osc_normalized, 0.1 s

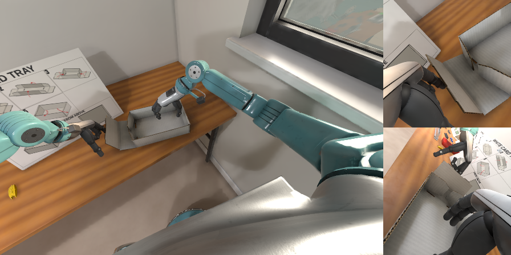R 540 -75 77, 2 9 -100, 21 97 9, 65, tips 15 7 124, 21 87 125, 4 87 125. L 517 192 59, -26 -26 -93, -96 15 22, 67, tips 15 10 124, 16 -102 125, 6 -43 75. Base. Camera 153 -27 527, 53 -21 -82, -37 -93 0

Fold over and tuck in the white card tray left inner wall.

[-0.002, -0.007, -0.086, -0.038, 0.008, 0.019, -0.35, 0.000, 0.000, 0.000, 0.000, 0.000, 0.000, 0.000, 0.000, 0.000, 0.000, 0.000, 0.000, 0.000, 0.000, 0.000, -0.40, 0.000, 0.000, 0.000, 0.000, 0.000, 0.000, 0.000, 0.000, 0.000, 0.000, 0.000, 0.000]
